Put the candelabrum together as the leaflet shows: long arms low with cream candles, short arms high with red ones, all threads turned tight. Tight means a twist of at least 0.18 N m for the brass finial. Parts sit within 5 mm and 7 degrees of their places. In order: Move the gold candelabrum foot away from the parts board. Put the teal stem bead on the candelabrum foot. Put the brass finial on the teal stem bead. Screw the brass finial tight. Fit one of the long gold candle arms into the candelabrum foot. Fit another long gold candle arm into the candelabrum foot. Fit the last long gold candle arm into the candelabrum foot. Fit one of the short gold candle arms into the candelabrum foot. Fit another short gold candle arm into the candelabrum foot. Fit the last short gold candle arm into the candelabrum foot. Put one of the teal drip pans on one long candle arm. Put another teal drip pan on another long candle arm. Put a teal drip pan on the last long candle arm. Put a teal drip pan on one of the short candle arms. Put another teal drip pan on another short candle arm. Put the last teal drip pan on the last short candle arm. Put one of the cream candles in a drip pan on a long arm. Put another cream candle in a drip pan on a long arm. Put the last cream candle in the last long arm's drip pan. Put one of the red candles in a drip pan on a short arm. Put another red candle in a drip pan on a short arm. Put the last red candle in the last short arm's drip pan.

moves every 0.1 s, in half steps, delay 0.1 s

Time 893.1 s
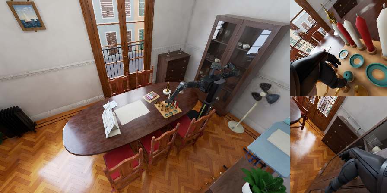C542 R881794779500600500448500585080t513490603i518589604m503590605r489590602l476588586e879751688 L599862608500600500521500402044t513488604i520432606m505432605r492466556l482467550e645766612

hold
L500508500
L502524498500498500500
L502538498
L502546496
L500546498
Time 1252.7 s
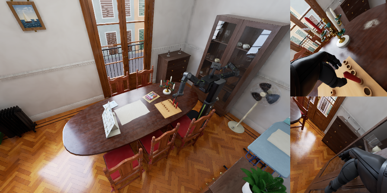C542 R881794779500600500448500585080t513490603i518589604m503590605r489590602l476588586e879752688 L627838620500600500537500407034t512484605i520438605m505437605r492466555l482468550e656733629

hold
L500516498
L500532498
L500544498498500500500
L500548500
L502544500
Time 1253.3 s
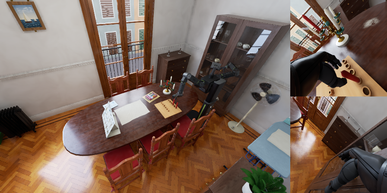C542 R881794779500600500448500585080t513490603i518589604m503590605r489590602l476588586e879752688 L627843620500600500537500407034t512484605i520438605m505437605r492466555l482468550e653737626

L502536500
L502524500
hold
hold
hold
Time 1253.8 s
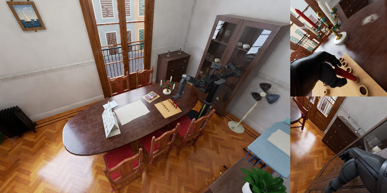C542 R881794779500600500448500585080t513490603i518589604m503590605r489590602l476588586e879752688 L628849620500600499537499407034t512484605i520438605m505437605r492466555l482468550e652740624

Lt500496500i500502500m500503500
Lt500494500i500504500m500505500
Lt500494500m500505500
Lt500494500i500504500m500505500
Lt500495500i500504500m500505500
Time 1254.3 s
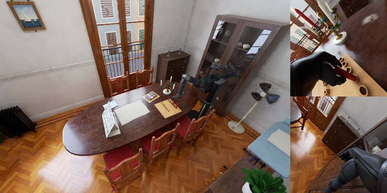C542 R881794779500600500448500585080t513490603i518589604m503590605r489590602l476588586e879752688 L628849620500600499537499407022t513478605i520442605m505443605r492466555l482468550e652740624

Lt500495500i500504500m500505500
Lt500495500i500504500m500505500
Lt500498500i500504501m500503500
Lt500500499i500504500m500500499
Lt500493498i500501499m500503498
